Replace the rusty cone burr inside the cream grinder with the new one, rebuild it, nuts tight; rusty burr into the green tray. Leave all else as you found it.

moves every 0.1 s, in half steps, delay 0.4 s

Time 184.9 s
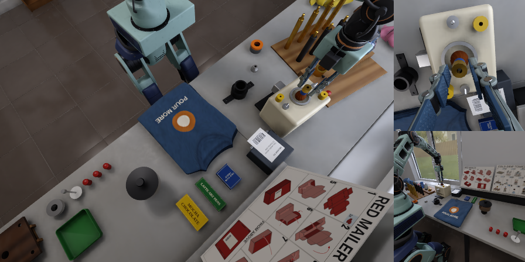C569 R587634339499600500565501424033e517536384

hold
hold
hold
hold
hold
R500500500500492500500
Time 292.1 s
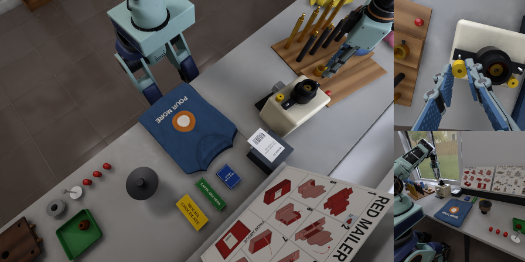C569 R602626351500600500455500410022e514551363

hold
R500518500
R500538498
R500548498
R500542498
R500530500
R500518500
R500508500
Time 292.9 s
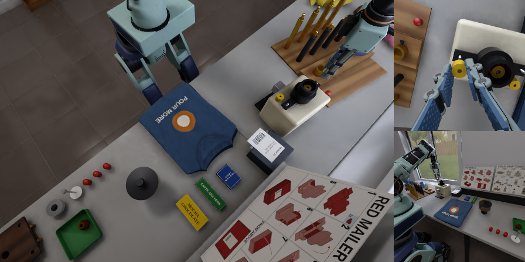C569 R602630350500600500455500410022e515553363

hold
hold
hold
R500500500
R500504498
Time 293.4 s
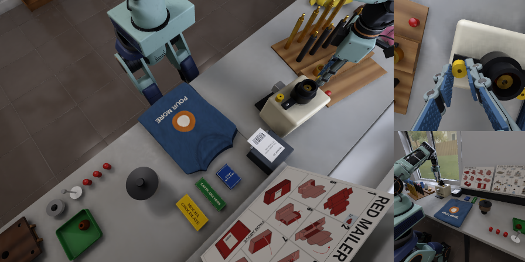C569 R602637350500600500455500411022e515555361

R500508498
R500512500
R500512500
R500512500
R500510500
R500510500
R502512500
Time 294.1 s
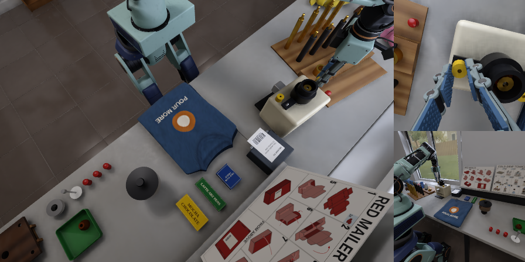C569 R602638350500600500455500411022e515556361

R502518500
R500502500
hold
hold
hold
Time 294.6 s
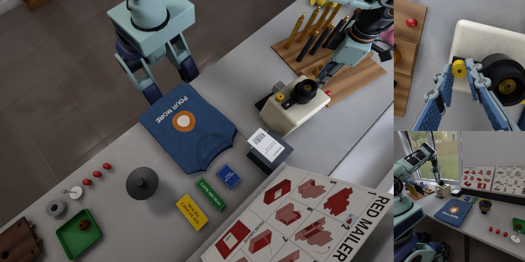C569 R602640350500600500455500411022e515556361

hold
hold
R502502500500550500500
R502502500500600498500
R502502502500618498500
R502502502500618498500
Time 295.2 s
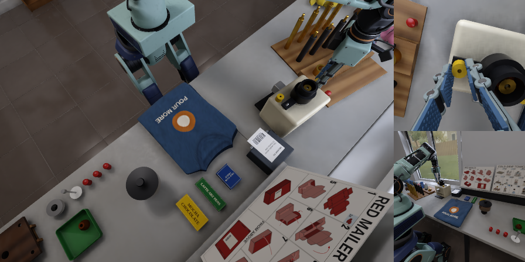C569 R602640350500600500455500411022e515556361

R502502502500616498500
R502502502500618498500
R504502503500620498500e504490513
R504502503500618498500
R504502503498618498500
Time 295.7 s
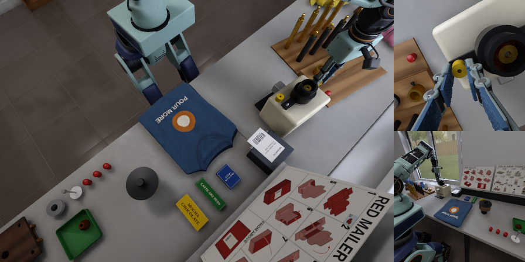C569 R601640350500600499404500471022e516553364

R503502505498620498500
R503502505498618498500
R503502505498618498500
R506502503498620498500
R506502503500618498500
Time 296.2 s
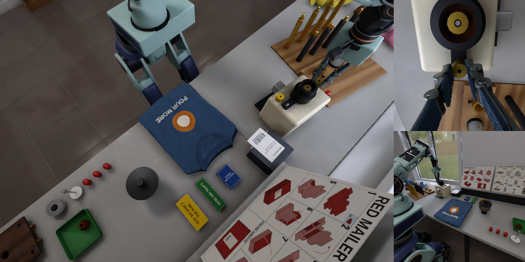C569 R601640350499600500433499574022e518551369

R505502505498618498500
R505502505498618498500e504492515
R505502505500620498500
R505502505500618498500
R505502505498618498500
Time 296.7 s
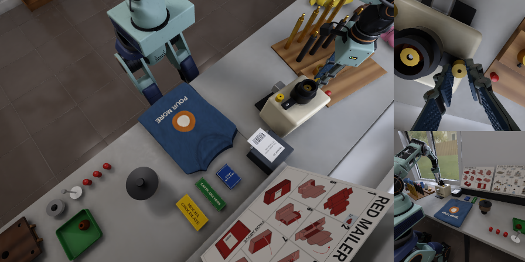C569 R601640350499600501537500593022e520549374

R503502505500618498500
R503502505500618498500
R503502505500616498500
R503502507500620498500
R503502507498612498510
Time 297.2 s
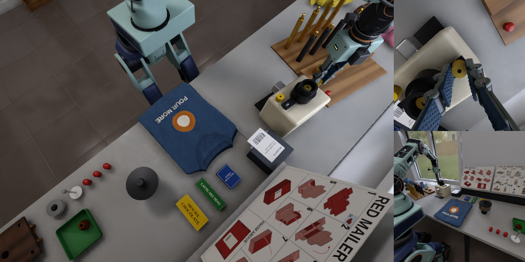C569 R601640350499600500600501508022e522547379

R503502507498568498500
R503502507500524500500
hold
hold
hold
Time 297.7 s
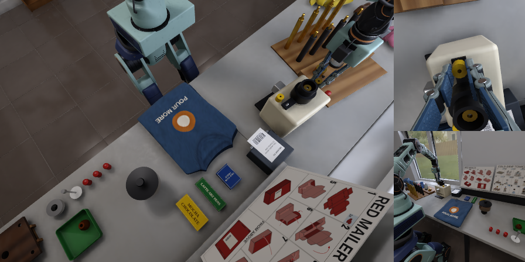C569 R601640349500600500552500414022e524546384

R500500500500490498500
R500500498500450500500
R500500498500406500500
R500500498500384500500
R498500500500380500500
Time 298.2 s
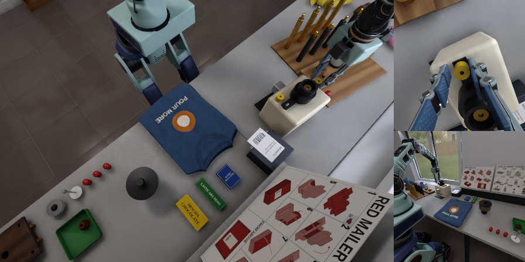C569 R602641350500600500542500409032e525546385

R498500500500382500500
R500500500500380502500e488508472
R500500498500382502500
R500500498500384500500
R500500498500382500500
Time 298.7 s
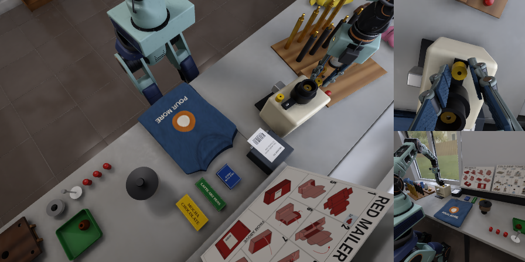C569 R602640350500600500595500468032e523546381

R500498500500384500500
R500500498500380502500
R498500500500380502500
R498502500500382502500
R500500500500384500500
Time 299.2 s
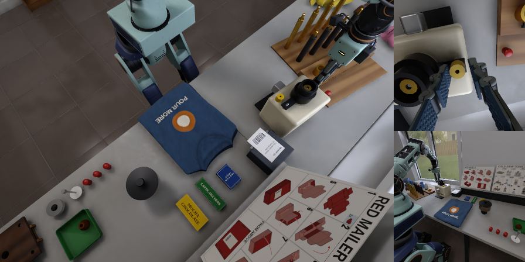C569 R602640350500600500570500571032e520548375

R500500500500380500500
R500500500500382502500
R500502500500384502500e493516479
R500502500500382500500
R498500498500380500500
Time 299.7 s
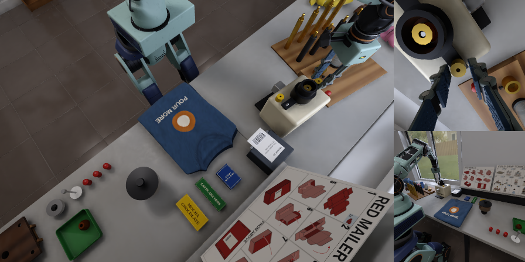C569 R602640350500600500466500594032e518549370

R500498500500382502500
R502500500500384502500
R500502498500388502500
R498500498500430500500
R500500500500476500500
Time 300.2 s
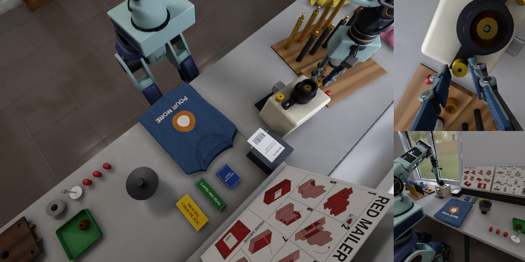C569 R601640350500600499400500510032e516552365

hold
hold
R500502500500502500478
hold
hold
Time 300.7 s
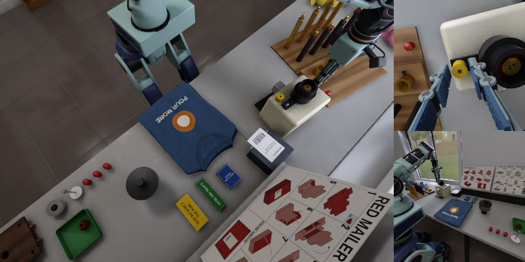C569 R602640350500600499421500439032e516554363

hold
hold
hold
R502500502500508498500
R502500502500548498500
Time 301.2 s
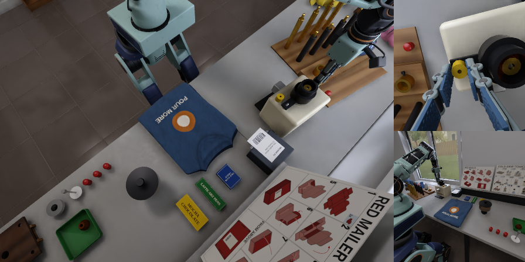C569 R601641350500600499420499440024e516554363

R502500502502594498500
R502500502502616498500e504492511
R502498502500618498500
R504498503500620498500
R504498503500620498500
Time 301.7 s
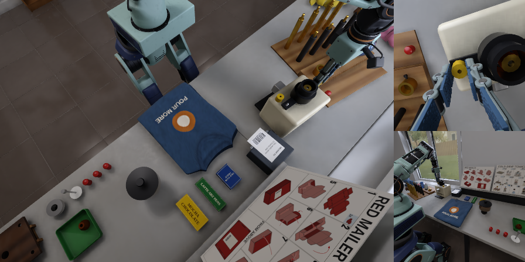C569 R601641350500600499412500452023e516554363

R503498505500620498500
R503498505500622498500
R503498505498622498500
R503498505498618498500e504492513
R506498503500618498500
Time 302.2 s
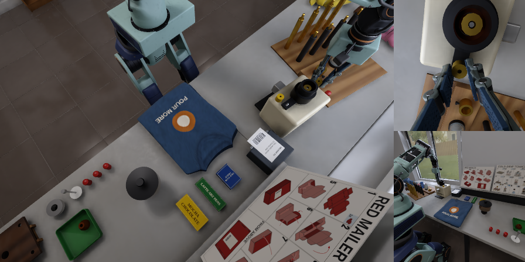C569 R601641350499600500417499556023e518551368

R504498503500620498500
R503498505500620498500
R503498505500618498500
R503498505500620498500
R503498505500618498500
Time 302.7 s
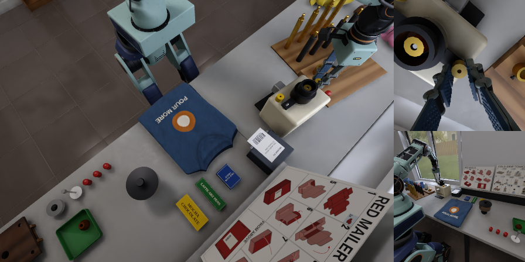C569 R601641350499600500515500599023e519550372

R503498507500622498500
R503498507500618498500
R505498505500618500500
R505498507500620500500
R503498507500618498500
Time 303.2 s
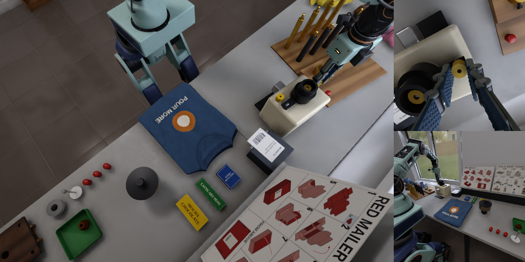C569 R601641350500600501596500529023e521547377

R503498507500610498510
R503498507500570500500
R503498507500524500500
hold
R500500498498492500500
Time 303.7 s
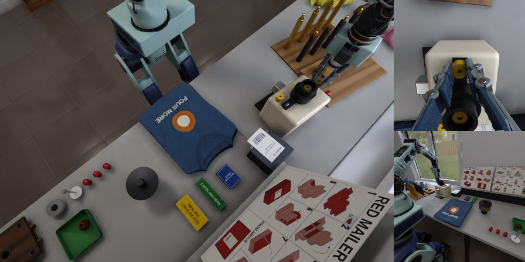C569 R601641349500600500569500427022e524546383

R500500498500450500500
R500500500500406500500
R498502498500386500500e488500472
R500500500500380500500
R498500498500382500500
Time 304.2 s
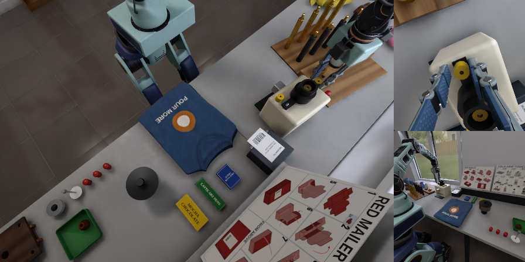C569 R602641350500600500545500411032e525546385

R498500498500384500500
R500500500500382500500
R500500498500380502500
R500500500500382502500
R500500500500382500500
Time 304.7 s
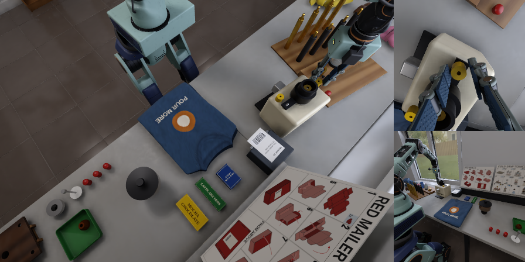C569 R602641350500600500600500491032e522546379

R500500498500380500500
R500500498500382502500
R500500500500382502500e491512476
R500500500500382500500
R498500498500382500500
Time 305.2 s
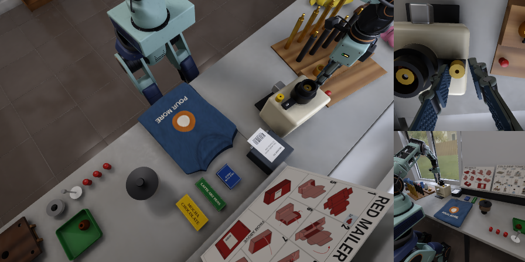C569 R602641350500600500552500586032e520548374

R500502500500380502500
R500502500500378502500
R500500500500382500500
R498498500500382500500
R500500500500380502500
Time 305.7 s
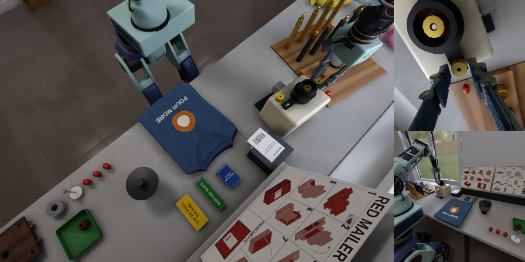C569 R602641350500600500457500590032e518550369

R500502498500382502500e493518481
R500500498500392500500
R498500500500432500500
R500500502500476500500
hold
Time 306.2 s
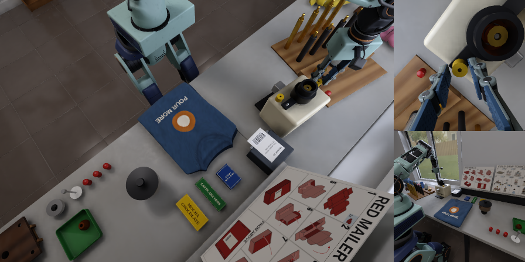C569 R602641350500600500401500487032e517553365

hold
R500500500500502500477
hold
hold
hold
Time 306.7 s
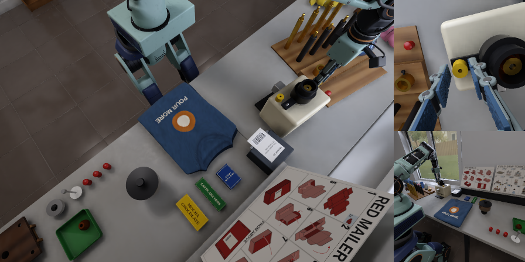C569 R602641350500600500421500439032e515555362

hold
hold
R502500500500508500500
R502500500500550498500
R502500500500594498500
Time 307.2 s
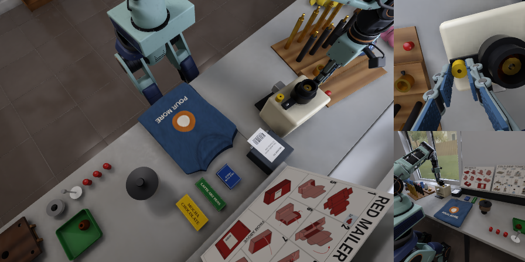C569 R601641350500600500420500440023e515555362

R502500502500616498500
R502498502500618498500
R504498503500618498500
R504498503500616498500e506492513
R504498503500618498500
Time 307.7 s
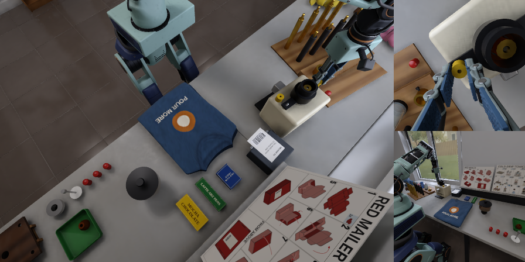C569 R601641350500600500402500482022e516554364

R504498503500618498500
R504498503498620498500
R504498503498620498500
R504498503498618498500
R503498505498618498500
